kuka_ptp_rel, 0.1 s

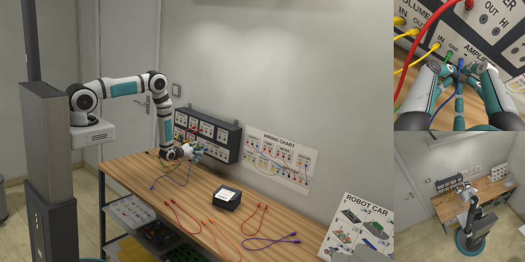R joints 11 74 99 -11 -72 109, 741 -80 926, 98 1 -19, -5 -95 -30, 30, tips 0 -24 145, 22 -7 145, 13 19 146, -13 18 145, -21 -7 145. Torso joints 844. Base. Camera -532 -1284 1688, 68 65 -34, 72 -69 9

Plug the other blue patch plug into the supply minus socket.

PTP_REL {A1 0.26, A2 -1.47, A3 2.69, A4 -0.19, A5 -0.33, A6 -0.16}
GRIP(51.7)
SET_thumb({thumb_x 0.0, thumb_y -3.6, thumb_z 0.2})
SET_index({index_x 3.3, index_y -0.8, index_z 0.1})
SET_middle({middle_x 2.1, middle_y 3.1, middle_z 0.1})
SET_ring({ring_x -1.9, ring_y 3.0, ring_z 0.0})
SET_little({little_x -3.4, little_y -1.4, little_z 0.1})
